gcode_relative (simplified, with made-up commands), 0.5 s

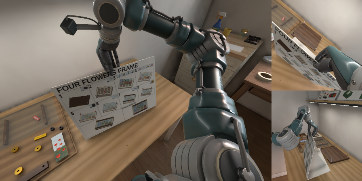R 453 -187 304, -26 0 -97, 97 -2 -26, 0, tips 16 42 124, 20 55 125, 4 53 125, -13 52 121, -27 51 109. Base. Head -38 46. Camera 117 -54 563, 55 -42 -72, -61 -79 0

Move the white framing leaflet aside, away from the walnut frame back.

G91 G1 X-0.8 Y-0.3 Z20.7 A0.0 B0.0 C0.0 S0.2
